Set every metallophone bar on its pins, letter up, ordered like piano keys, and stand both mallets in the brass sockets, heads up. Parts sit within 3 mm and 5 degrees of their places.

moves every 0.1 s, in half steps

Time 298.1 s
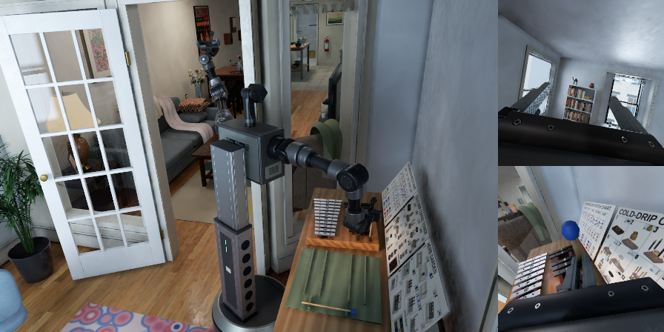C524 R645747646548523585587500451007e595671583 L432541813498467406400503501110e437625839

R513508525
hold
hold
hold
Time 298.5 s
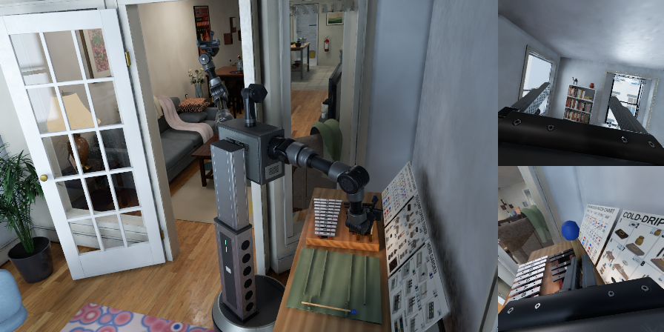C524 R647748649547521585587500451007e596674583 L433541812498467406400503501110e437625839

hold
hold
hold
R496500500
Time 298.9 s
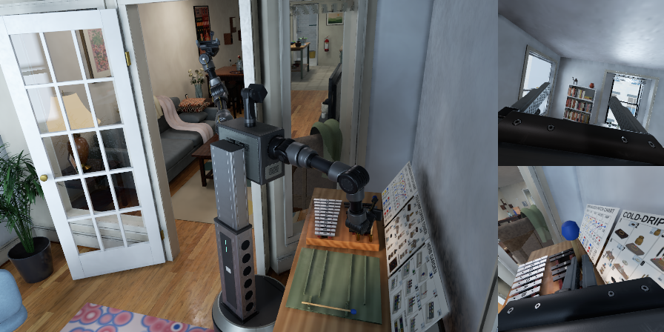C524 R647748649547521585587500451007e596674583 L433541812498467406400503501110e437625839

hold
hold
hold
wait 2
R498504499
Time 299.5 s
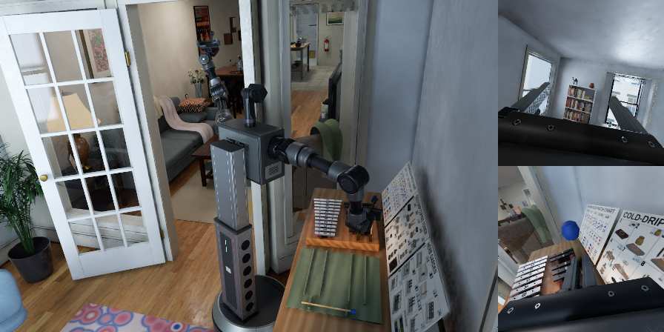C524 R647748649548522585587500451007e596673583 L432541812498467406400503501110e437625839

R498508499
R496512498
R496516498
R496516498
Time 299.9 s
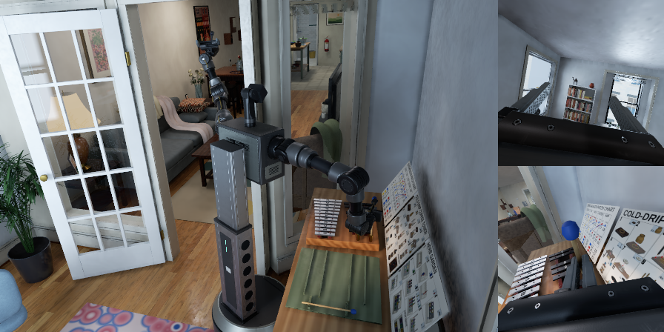C524 R647750649547521585587500452007e596675584 L432541812498467406400503501110e437625839

R496514498
R496514498
R496514498
R498514499
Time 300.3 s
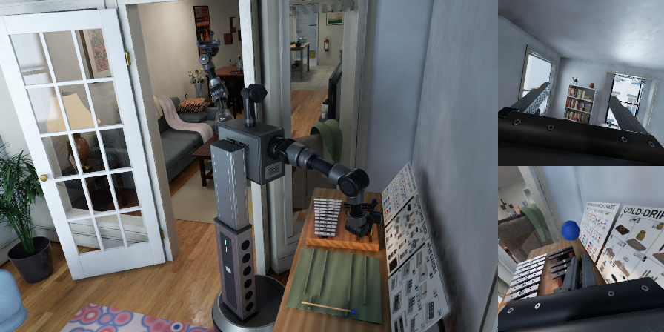C524 R647752649547521585587500451007e597678585 L432541812498467406400503501110e437625839

R498514499
R497514501
R496514500
R496514498
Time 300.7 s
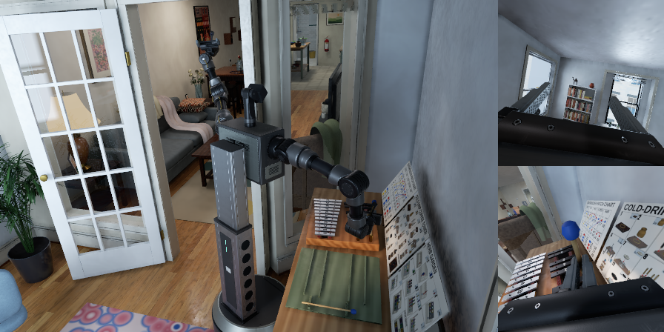C524 R647755650547521585587500451007e597680586 L432541812498467406400503501110e437625839

R496514498
R496514498
R496514498
R498514499
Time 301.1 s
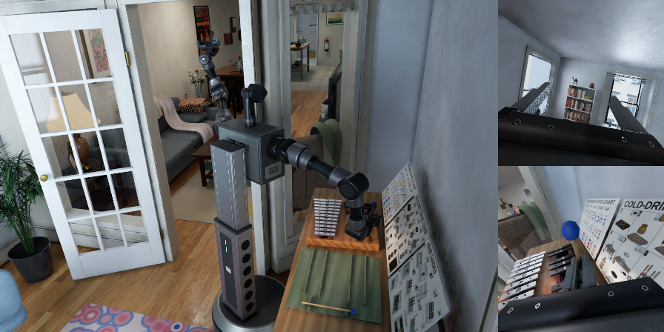C524 R647757650547521585587500452007e597683586 L432541812498467406400503501110e437625839

R498514499
R498514499
R496512498
R496508498
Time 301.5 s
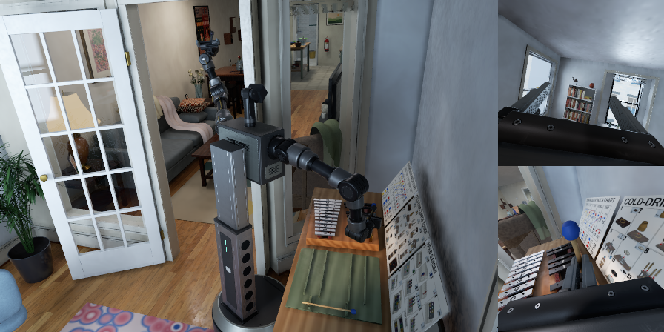C524 R647759650548521585587500451007e597685587 L432541812498467406400503501110e437625839

hold
hold
hold
R498506499499500502500
R500504500
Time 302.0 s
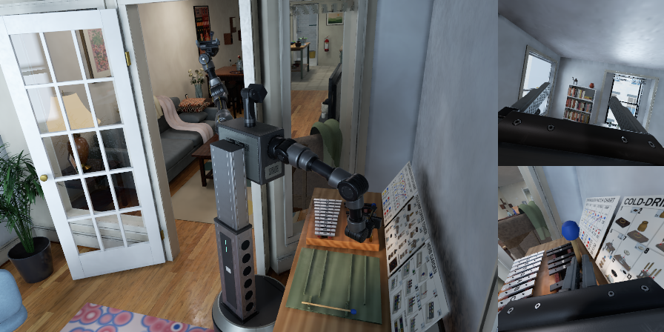C524 R647759650548521585587500451007e597685587 L432541812498467406400503501110e437625839

R500504500499500502500
R498504499499500502510
R498504499500500500506
R498504499500500500500
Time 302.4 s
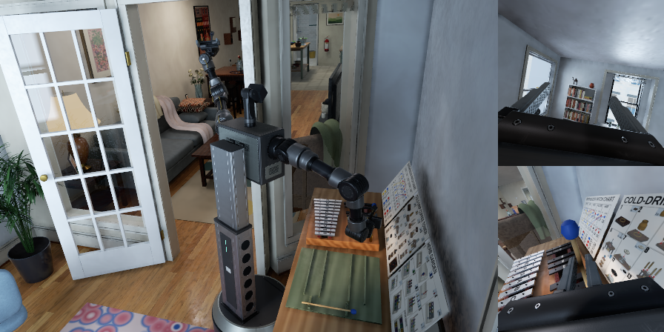C524 R647760650547522585587500451017e597685587 L432541812498467406400503501110e437625839

hold
R496500498
hold
hold
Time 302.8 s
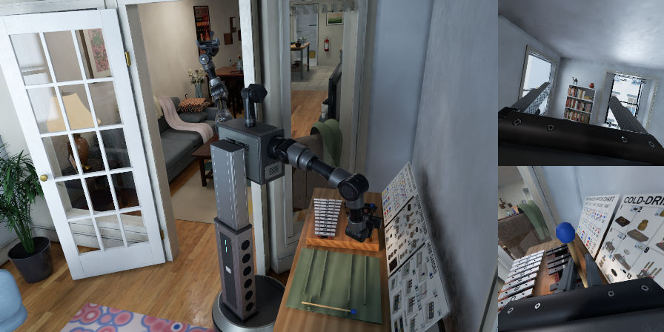C524 R647760650547522585587500451013e597685587 L432541812498467406400503501110e437625839

hold
hold
hold
R496502498500500500522
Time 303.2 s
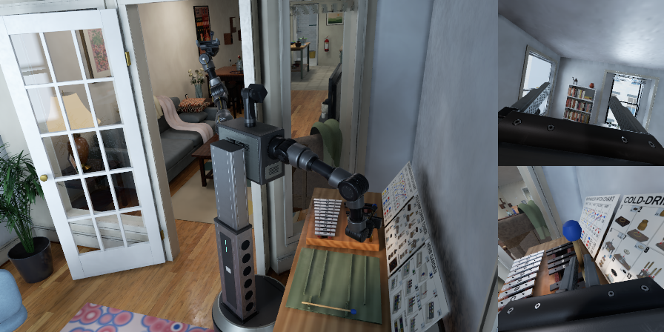C524 R647760650547522585587500451013e597685587 L432541812498467406400503501110e437625839

hold
hold
hold
hold
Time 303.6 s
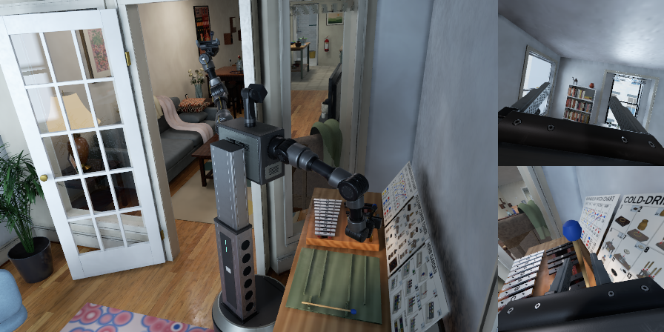C524 R647760650547522585587501451035e597685587 L432541812498467406400503501110e437625839

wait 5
R500502496504500500481
R499500493506500501465
hold
R497500497
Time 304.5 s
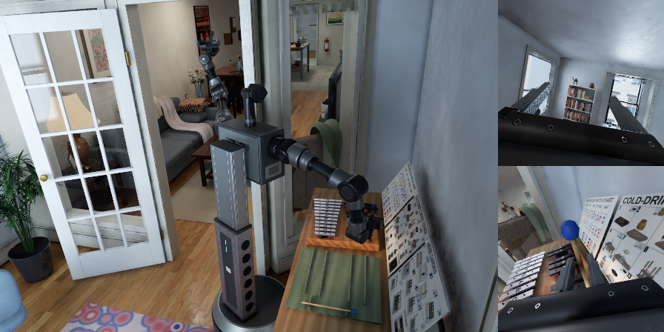C524 R647759649547520586587502451016e597686587 L432541812498467406400503501110e437625839

hold
hold
hold
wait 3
R497500501
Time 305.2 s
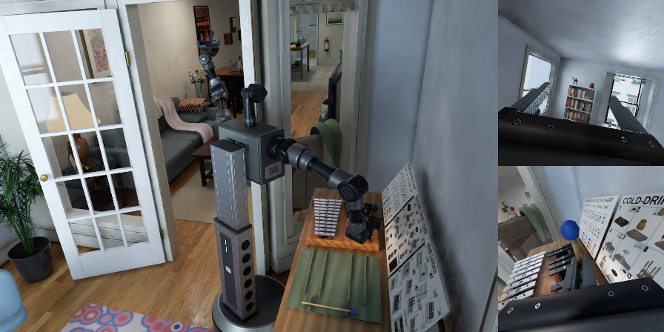C524 R647759649547520586587502451007e597686588 L432541812498467406400503501110e437625839

R497498503498500499500
R497498503496500498500
R497500503496500498500
R497504503
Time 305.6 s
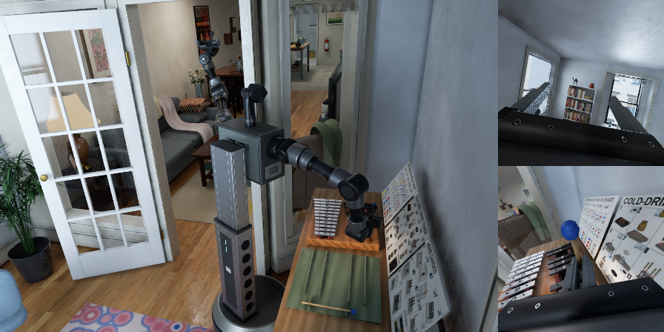C524 R647759650548522585587501451007e597685587 L432541812498467406400503501110e437625839

R497506501498500499500
hold
R496502498500500500510
R496502498500500500506
hold
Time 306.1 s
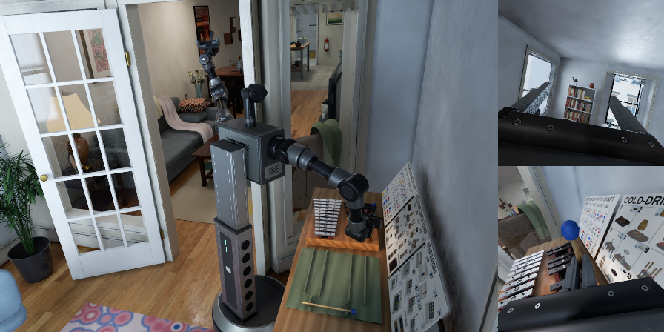C524 R647760650547522585587500451011e597685587 L432541812498467406400503501110e437625839

hold
hold
hold
R498502499500500500522
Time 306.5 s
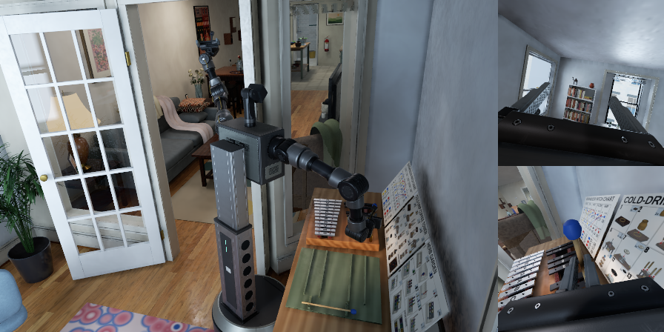C524 R647760650547522585587500451013e597685587 L432541812498467406400503501110e437625839

hold
hold
hold
hold
